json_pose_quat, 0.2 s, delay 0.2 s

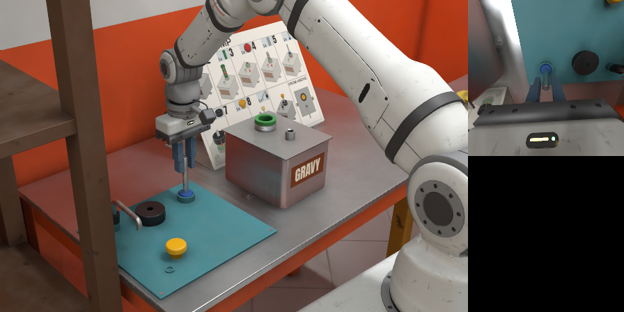R 719 -43 854, 1 0 -100, -9 100 0, 20. Base. Camera -231 582 1480, 69 -55 -47, -62 -78 1
{"arm": {"position": [0.719, -0.043, 0.854], "rotation": [0.004, -0.045, 0.999, -0.001], "gripper": 0.020}, "base": [0.000, 0.000, 0.000]}

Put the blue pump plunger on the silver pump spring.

{"arm": {"position": [0.720, -0.043, 0.855], "rotation": [0.004, -0.045, 0.999, 0.000], "gripper": 0.008}}
